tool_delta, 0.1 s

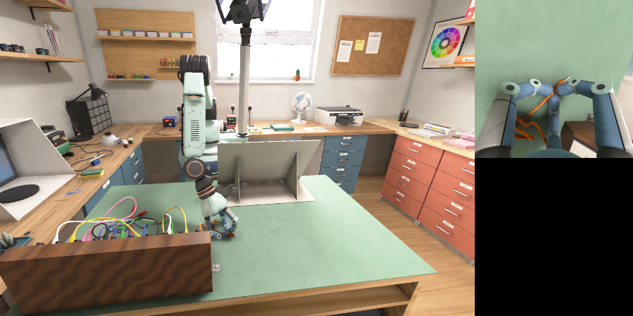R -26 514 579, 45 86 -24, -2 -26 -96, 9, tips 0 -11 132, 12 7 131, -11 7 133. Base. Camera 1339, 0 38 93, 100 -1 0

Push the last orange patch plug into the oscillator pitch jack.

R500499502500500500491t500503498i496498498m505497497 B500500500
